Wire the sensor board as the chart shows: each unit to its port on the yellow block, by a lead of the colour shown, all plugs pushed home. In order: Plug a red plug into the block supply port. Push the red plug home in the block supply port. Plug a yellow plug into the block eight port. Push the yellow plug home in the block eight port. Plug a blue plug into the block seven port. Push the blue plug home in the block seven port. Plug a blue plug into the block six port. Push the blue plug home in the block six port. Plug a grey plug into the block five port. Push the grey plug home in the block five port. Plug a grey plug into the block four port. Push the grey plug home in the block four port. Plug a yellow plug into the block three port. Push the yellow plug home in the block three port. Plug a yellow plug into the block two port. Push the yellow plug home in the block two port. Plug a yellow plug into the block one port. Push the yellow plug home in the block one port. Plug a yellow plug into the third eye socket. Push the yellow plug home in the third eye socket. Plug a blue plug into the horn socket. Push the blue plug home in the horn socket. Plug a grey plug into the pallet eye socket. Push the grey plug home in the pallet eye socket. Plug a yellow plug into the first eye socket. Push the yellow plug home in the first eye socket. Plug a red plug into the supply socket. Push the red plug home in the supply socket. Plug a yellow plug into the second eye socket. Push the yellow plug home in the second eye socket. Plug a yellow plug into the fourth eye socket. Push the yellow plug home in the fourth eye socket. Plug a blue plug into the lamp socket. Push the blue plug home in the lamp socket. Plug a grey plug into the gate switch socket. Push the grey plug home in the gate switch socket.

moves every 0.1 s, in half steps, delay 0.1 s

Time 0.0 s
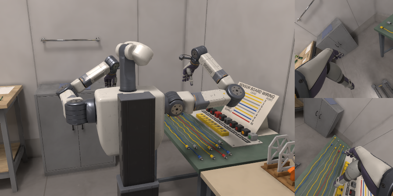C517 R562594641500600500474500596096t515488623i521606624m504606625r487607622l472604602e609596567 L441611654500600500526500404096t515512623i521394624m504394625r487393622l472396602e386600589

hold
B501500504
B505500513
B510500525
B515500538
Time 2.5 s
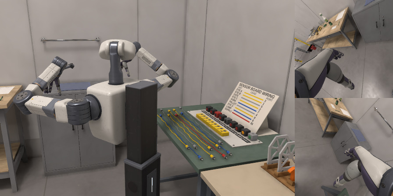C517 R453594701500600500420500560096t515488623i521606624m504606625r487607622l472604602e536596672 L350611637500600500580500440096t515512623i521394624m504394625r487393622l472396602e346600552

hold
hold
Rm500497500
Ri498500500m500480498r500487501l500497502
Ri496500500m501453483r500460494l502476507
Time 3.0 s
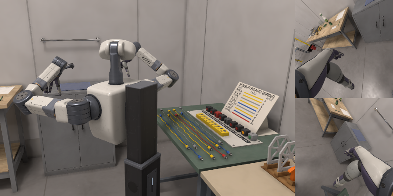C517 R453594701500600500420500560096t515488623i521606624m504606625r487607622l472604602e536596672 L350611637500600500580500440096t515512623i521394624m504394625r487393622l472396602e346600552

Ri495500500m502445459r502439468l506444494
Rm502462454r503450451l507440465
Ri498500500m501485468r502476457l504463454
Rr501495479l501491465
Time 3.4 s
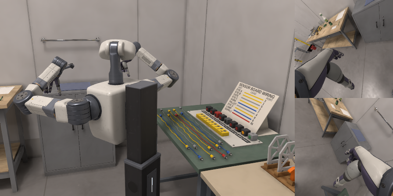C517 R453594701500600500420500560073t515488623i516605624m506546587r489544592l477547595e536596672 L350611637500600500580500440096t515512623i521394624m504394625r487393622l472396602e346600552

hold
Rr500501495l501501495
hold
R500498503503500503500r500500498
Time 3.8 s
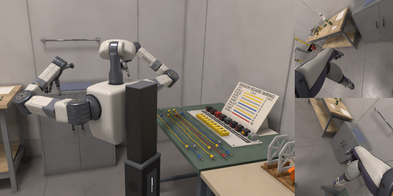C517 R453594701500600500420500560072t515488623i515605624m506543575r490539570l478539560e536596672 L350611637500600500580500440096t515512623i521394624m504394625r487393622l472396602e346600552

R499496507507498504500r500500499
R497494511513496507500r500500499
R497490514517496509500
R498486518523496512500
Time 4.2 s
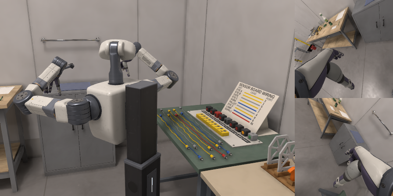C517 R452593703497600505419495559072t515488623i515606624m506543575r490540567l479539560e535598672 L350611637500600500580500440096t515512623i521394624m504394625r487393622l472396602e346600552

R498482524527496513500
R501480527530496516500
R504474530535498519500
R510468533539502520500
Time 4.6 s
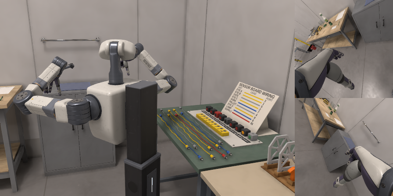C517 R452589708487596523419476553072t515488623i515606624m506543575r490540567l479539560e533608673 L350611637500600500580500440096t515512623i521394624m504394625r487393622l472396602e346600552

R518464536542506520500e469574500
R529460536544510522500e459580498
R541460536546516522500e452584494
R555462536546524522500e445584490
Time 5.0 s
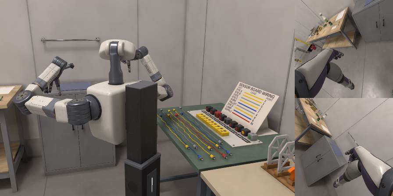C517 R455581717474582551426449545072t515488623i515606624m506543575r490540567l479539560e526624673 L350611637500600500580500440096t515512623i521394624m504394625r487393622l472396602e346600552

R569466533545532520500e436584487
R585474529541538519500e429580482
R606484525537546517500e421578477
R629500520530558516500e413572474
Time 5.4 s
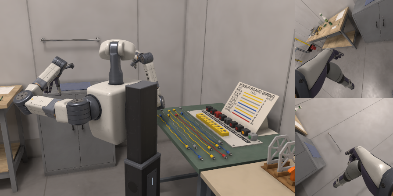C517 R470573725478556580445425538072t515488623i515606624m506543575r490540567l479539560e513642670 L350611637500600500580500440096t515512623i521394624m504394625r487393622l472396602e346600552

R648516511520566514500e408560475
R663532500508572517500e407542479
R673546487496574521500e410520488
R684560471486576531500e412496502
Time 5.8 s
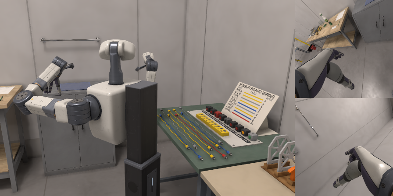C517 R502575728512543590474414544072t515488623i515606624m506543575r490540567l479539560e494655665 L350611637500600500580500440096t515512623i521394624m504394625r487393622l472396602e346600552

R690574456483572545500e414472518
R673580448485564554500e423452530
R646584449488552556500e437436536
R616584456494542557500e450428538
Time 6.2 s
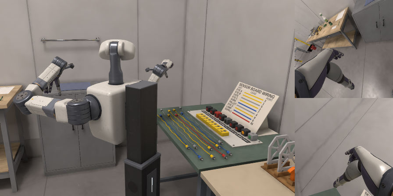C517 R541591719537560571526420554072t515488623i515606624m506543575r490540567l479539560e476650668 L350611637500600500580500440096t515512623i521394624m504394625r487393622l472396602e346600552

R595588463499534557500e459424535
R572590468502528554500e467424532
R555594474501526552500e471424528
R537596481501522550500e479428524
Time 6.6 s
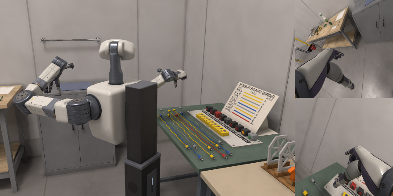C517 R562613709524575561571444542072t515488623i515606624m506543575r490540567l479539560e466631677 L350611637500600500580500440096t515512623i521394624m504394625r487393622l472396602e346600552

R518596487501518547500e480430520
R503594492500514542500e484436515
R490586496498510538500e487440513
R483578497498508535500e493448510
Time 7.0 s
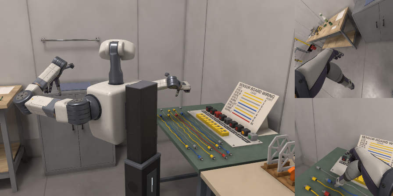C517 R565631707507580560589468533072t515488623i515606624m506543575r490540567l479539560e463620680 L350611637500600500580500440096t515512623i521394624m504394625r487393622l472396602e346600552

R477568500500506531500e493454507
R476556501498504527500e494460506
R476546504497504523500e496462504
R479536504497502517500e497470503
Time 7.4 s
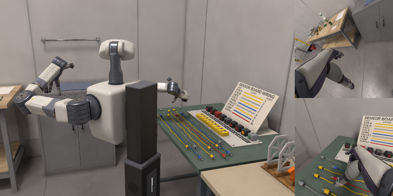C517 R560646707490580560595490529072t515488623i515606624m506543575r490540567l479539560e462610682 L350611637500600500580500440096t515512623i521394624m504394625r487393622l472396602e346600552

R483526503498500513500e497478503
R490516501500500508500
R496508501
hold
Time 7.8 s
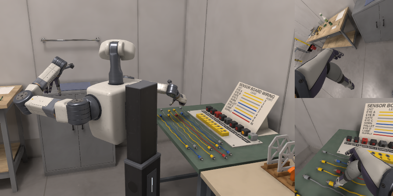C517 R556652707482579559596500528072t515488623i515606624m506543575r490540567l479539560e462605682 L350611637500600500580500440096t515512623i521394624m504394625r487393622l472396602e346600552

hold
R500504500t500501500i500499500
R500522500t500512501i500489501
R501542499t500512501i500488501
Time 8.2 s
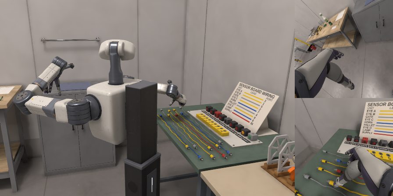C517 R556653707482579559596500528071t515488623i515605624m506543575r490540567l479539560e462605682 L350611637500600500580500440096t515512623i521394624m504394625r487393622l472396602e346600552

R501556499t500515501i500485501
R500560500499502499500t500513500i500486500
R500552500t500513500i500487500
R499540499t500513500i500488500
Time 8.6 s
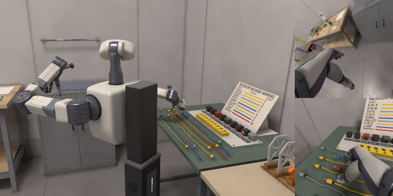C517 R556663707483579559596500528045t515505625i515587625m506543575r490540567l479539560e463610682 L350611638500600500580500440096t515512623i521394624m504394625r487393622l472396602e346600552

R500520497t500512500i500488500
R500506500t500510500i500488500
Rt500509500i500490500
Rt500508500i500496500
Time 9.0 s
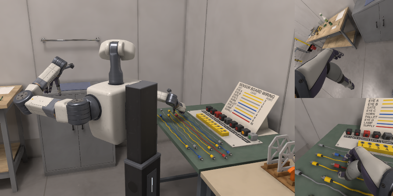C517 R556669707483579559596500528022t515520624i516572625m506543575r490540567l479539560e463613681 L350611637500600500580500440096t515512623i521394624m504394625r487393622l472396602e346600552

Rt500503500i499497500
Ri499500500
Rt500505499i500493499m500501499r500500499l500500499
Rt500501500i500499500m500501500l500501500
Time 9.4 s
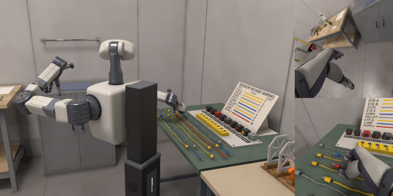C517 R556669707483579559596500528014t515526624i515567625m506543574r490540567l479539559e463613681 L350611637500600500580500440096t515512623i521394624m504394625r487393622l472396602e346600552

Rt500507498i501493498m500500499l500500499
Rt500499500i500502500m500500501l500500501
hold
hold
Rt500499501
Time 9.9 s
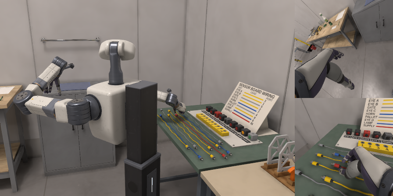C517 R556669707483579559596500528010t515529624i516564625m506543574r490540566l479539559e463613681 L350611637500600500580500440096t515512623i521394624m504394625r487393622l472396602e346600552

hold
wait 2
R503510511
R504518524
R504524530
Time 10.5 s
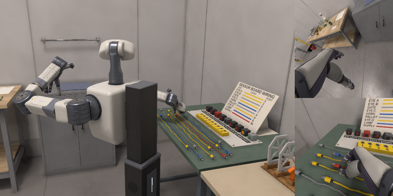C517 R556669708483579559596500527011t515528625i516565625m506544575r490540566l478539560e463613681 L350611637500600500580500440096t515512623i521394624m504394625r487393622l472396602e346600552

R504524527
R504526521
R501524513
R501518507
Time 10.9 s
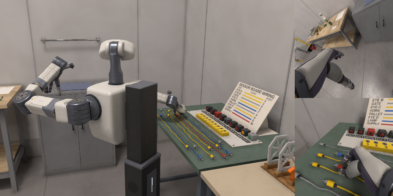C517 R557675714483579559596500528011t515528625i516565625m506544575r490540566l478539560e464615681 L350611638500600500580500440096t515512623i521394624m504394625r487393622l472396602e346600552

R500516503
hold
hold
hold
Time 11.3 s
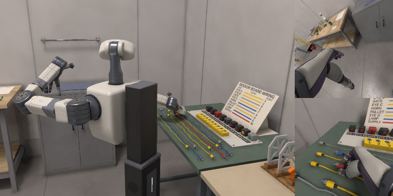C517 R557677714483579559596500528011t517528625i516565625m506544575r490540566l478539560e465617681 L349611637500600500580500440096t515512623i521394624m504394625r487393622l472396602e346600552

Rt498506500i500497501
hold
Rt498507499i500495500
Rt498507499i500493499
Ri500493500
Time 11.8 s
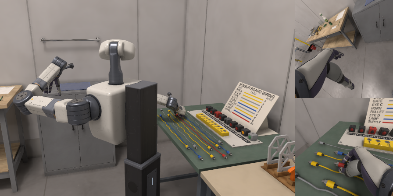C517 R557677714483579559596500528005t517533625i516563626m506544575r490540566l478539560e465617681 L349611637500600500580500440096t515512623i521394624m504394625r487393622l472396602e346600552

Rt499504499i501495499m500500499
Rt500510496i502490496m500500497r500501498l500500498
Rt501517494i503484493r500500497l501500497
Rt501519493i503483493m500500497r500500497
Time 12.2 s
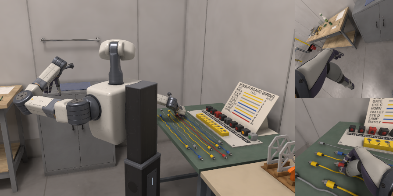C517 R557677714484579559596500527003t516534625i516560626m506544574r490540565l478539559e465617681 L349611637500600500580500440096t515512623i521394624m504394625r487393622l472396602e346600552

Rm500500497r500500497l501501497
Rm500500497r500500497
Rm500500497r500500497l501500498
Rm500500497r500500497l500500498
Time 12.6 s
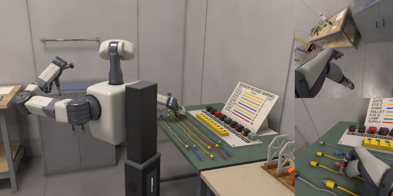C517 R557678714483579559596500528002t517535624i517559625m506544570r490540561l479540555e465617681 L349611637500600500580500440096t515512623i521394624m504394625r487393622l472396602e346600552

R500500500
R501488499m500500497r500501497l500500498e503488503
R501470499t501515495i501486495m500500497l500501498e499476504
R503446494492500497500t501510497i500491497
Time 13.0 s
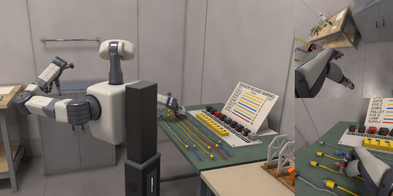C517 R557677714483579559596500528002t516535624i517559625m506544566r490540558l479540553e465616681 L350611638500600500580500440096t515512623i521394624m504394625r487393622l472396602e346600552

R502430490485498493500t501508498i500493498m500501498r500501499l500501499
R507418479476496490500r499502499l500501499
R512414466470496487500
R522420448466496486500t501510497i501490497
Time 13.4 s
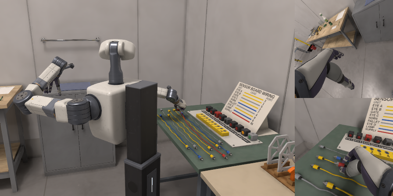C517 R558663712486586550596498529003t516535624i516560626m506545564r490542556l478541551e462608682 L349611637500600500580500440096t515512623i521394624m504394625r487393622l472396602e346600552

R527434431466496486500t501512496i501488496
R535454418466496486500t502514495i502486495
R536472411463494486500t502515495i503485495m500500499
R536484411463494486500t501513496i502486496
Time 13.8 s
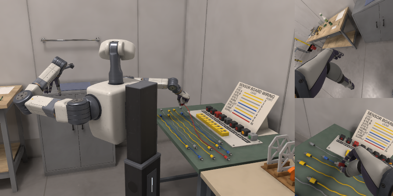C517 R564649697495596527595496532002t516535624i516560626m506545563r490543556l478542551e463606682 L350611637500600500580500440096t515512623i521394624m504394625r487393622l472396602e346600552

R538488407465496484500t501511496i502488496
R536490408466496486500t501507498i501492497
R536492408466496486500
R538492407465496484500t501508498
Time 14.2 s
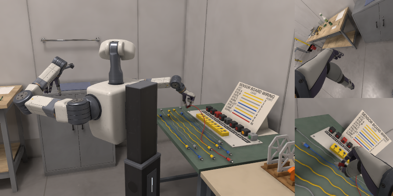C517 R572647676506600501593494537003t516535624i516560626m506545562r490543556l478542551e470611683 L350611638500600500580500440096t515512623i521394624m504394625r487393622l472396602e346600552

R539492408465496484500m500500501
R540492410465496487500
R543494410463496486500
R550496414465496484500
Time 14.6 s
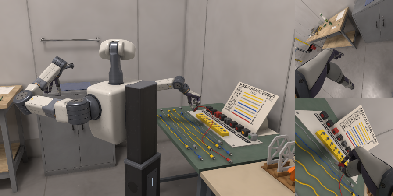C517 R580645655517596476591495541003t517534625i516560625m506545563r490543556l478542551e479618684 L350611637500600500580500440096t515512623i521394624m504394625r487393622l472396602e346600552

R559498420465496484500t501510497
R571502430465496484500t501511497i501490497
R583506444466496486500t501513496i501488496
R591510458466496486500t501515495i502486495
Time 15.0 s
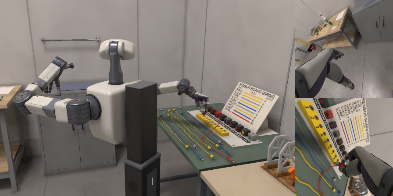C517 R593644637528584453589496546003t517535624i516560625m506545563r490543556l478542551e490623683 L349611637500600500580500440096t515512623i521394624m504394625r487393622l472396602e346600552

R594516470465494484500t502516494i503484494m500500499
R589530480468494484500t502517494i503482494
R579542484469496486500
R558550491477498488500
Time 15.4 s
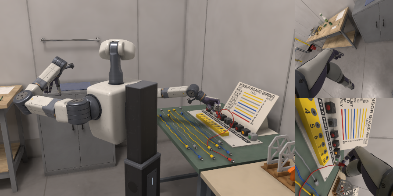C517 R615648628538564434587499550002t517536624i516560626m506545562r490543556l478542551e505627680 L350611637500600500580500440096t515512623i521394624m504394625r487393622l472396602e346600552

R535552496486498491500
R517544500493498496500
R506530503
R500516503t500512496i502488496
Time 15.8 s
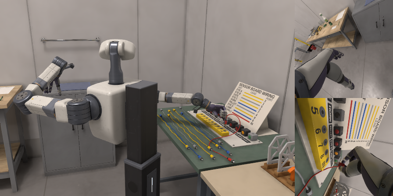C517 R622656627542556428586500550002t517535624i516560626m506545562r490543556l478542551e507630678 L350611637500600500580500440096t515512623i521394624m504394625r487393622l472396602e346600552

Rt500507498i501492497
hold
Rm500500501
hold
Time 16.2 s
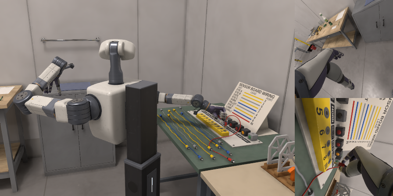C517 R622658627542556428586500551003t517535624i516560625m506545562r490543556l478542551e507630678 L350611637500600500580500440096t515512623i521394624m504394625r487393622l472396602e346600552

hold
hold
R500508500
R500516500
R500520500
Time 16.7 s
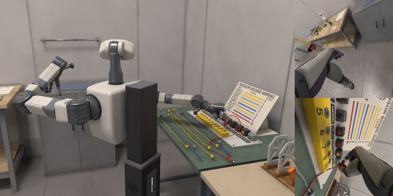C517 R622659627542556429586500551003t517535624i516560625m506545563r490543556l478542551e507631678 L350611637500600500580500440096t515512623i521394624m504394625r487393622l472396602e346600552

R500520500
R500516500
R500512500
R500508500
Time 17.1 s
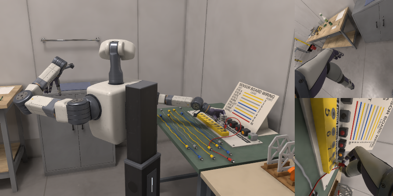C517 R622663627542556429586500551003t517535624i516560625m506545563r490543556l478542551e506632677 L350611637500600500580500440096t515512623i521394624m504394625r487393622l472396602e346600552

R500508500
hold
hold
Rt501510497i501490497
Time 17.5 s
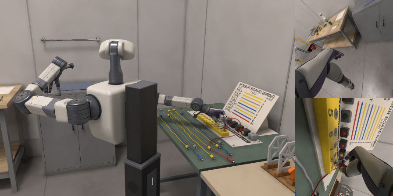C517 R622664627542556428586500551003t516535624i516560625m506545563r490543556l478542551e506632677 L349611637500600500580500440096t515512623i521394624m504394625r487393622l472396602e346600552

Rt502512496i502488496
Rt502513496i502486496
Rt502515495i502485495
Rt502516494i503483494
Rt502517494i503482493
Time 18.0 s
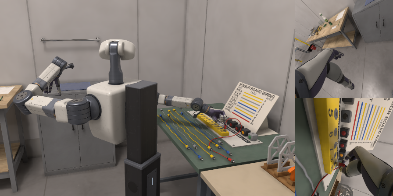C517 R622664627542556429586500551002t516535624i516560626m506545563r490543556l478542551e506632677 L349611637500600500580500440096t515512623i521394624m504394625r487393622l472396602e346600552

R500502500t503517494
R500504500
R500508500
R500510500
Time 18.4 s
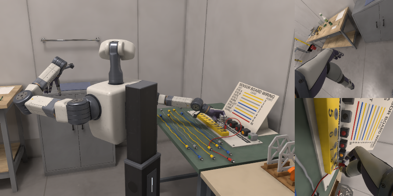C517 R622664627542556429586500551002t516536624i516560625m506545563r490543556l478542551e506632677 L349611637500600500580500440096t515512623i521394624m504394625r487393622l472396602e346600552

R500510500
hold
hold
R500504500t502513496i502487496
